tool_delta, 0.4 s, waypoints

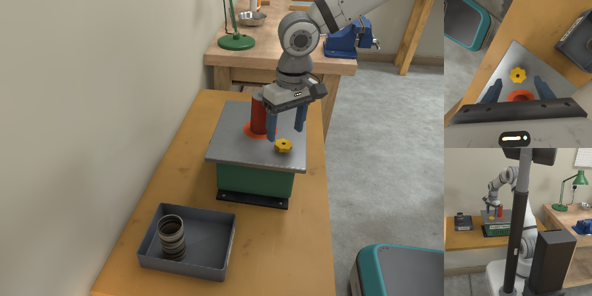R 143 427 603, 0 100 -1, -88 0 -47, 69. Camera 632, -1 62 78, 100 1 0

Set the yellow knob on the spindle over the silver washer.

R501501538500500500487
